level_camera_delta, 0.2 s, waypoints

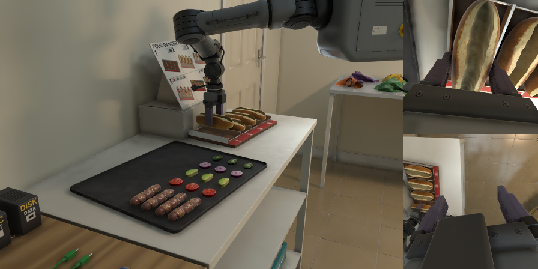R 588 6 1695, 0 100 0, 97 0 -24, 94. L 50 447 1511, 1 100 0, 55 -1 83, 67. Base. Camera 529, 0 32 95, 100 0 0

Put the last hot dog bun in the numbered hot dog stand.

R500500500500500500500 L501505501500500500499 B500500500
